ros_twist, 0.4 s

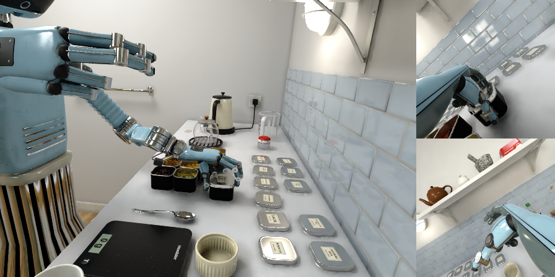R 443 -244 403, 33 90 -28, 94 -31 12, 108, tips 16 23 126, 26 155 127, 7 155 127, -9 63 71, -21 61 63. L 601 90 47, 29 1 -96, -96 -2 -29, 85, tips 16 -37 129, 25 -138 128, 7 -138 127, -9 -63 69, -21 -61 60. Camera 640 -619 415, -11 95 -30, 99 13 3

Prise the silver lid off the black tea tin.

right_twist: {linear: {x: 0.000, y: 0.000, z: 0.000}, angular: {x: 0.00, y: 0.00, z: 0.00}}
right_gripper: {position: 0.108}
right_thumb: {thumb_x: 0.000, thumb_y: 0.000, thumb_z: 0.000}
right_index: {index_x: 0.000, index_y: 0.000, index_z: 0.000}
right_middle: {middle_x: 0.000, middle_y: 0.000, middle_z: 0.000}
right_ring: {ring_x: 0.000, ring_y: 0.000, ring_z: 0.000}
right_little: {little_x: 0.000, little_y: 0.000, little_z: 0.000}
left_twist: {linear: {x: -0.001, y: -0.017, z: 0.074}, angular: {x: 0.00, y: 0.03, z: -0.11}}
left_gripper: {position: 0.069}
left_thumb: {thumb_x: 0.000, thumb_y: -0.011, thumb_z: 0.000}
left_index: {index_x: 0.000, index_y: 0.006, index_z: 0.000}
left_middle: {middle_x: 0.000, middle_y: 0.007, middle_z: 0.001}
left_ring: {ring_x: -0.002, ring_y: 0.001, ring_z: -0.012}
left_little: {little_x: -0.001, little_y: 0.000, little_z: -0.006}
